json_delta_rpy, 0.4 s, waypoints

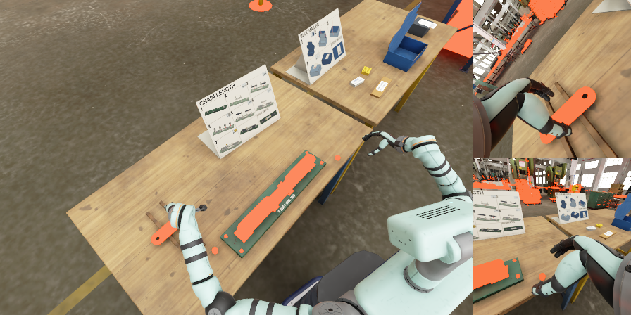R 468 -353 1051, 37 53 -76, 82 -57 0, 67, tips 12 -1 104, 18 79 105, 3 79 105. L 644 437 947, -1 0 -100, -97 -24 1, 62, tips 12 -2 105, 17 -77 106, 3 -76 105. Base. Camera 169 466 1916, 50 -31 -81, -53 -85 0

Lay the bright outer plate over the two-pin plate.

{"right": {"position": {"x": 0.1, "y": -0.1, "z": -0.1}, "rotation": {"roll": 0.0, "pitch": 0.1, "yaw": 0.0}, "grip": 0.84, "thumb": {"thumb_x": -0.2, "thumb_y": 0.0, "thumb_z": 0.0}, "index": {"index_x": 0.0, "index_y": 0.1, "index_z": 0.0}, "middle": {"middle_x": 0.0, "middle_y": 0.3, "middle_z": -0.3}}, "left": {"position": {"x": 16.2, "y": 30.5, "z": -25.4}, "rotation": {"roll": 0.6, "pitch": -0.5, "yaw": 0.2}, "thumb": {"thumb_x": 0.1, "thumb_y": -0.1, "thumb_z": 0.0}, "middle": {"middle_x": 0.0, "middle_y": 0.1, "middle_z": 0.0}}, "base": {"forward": 0.1, "left": 0.0, "turn_left": 0.0}}
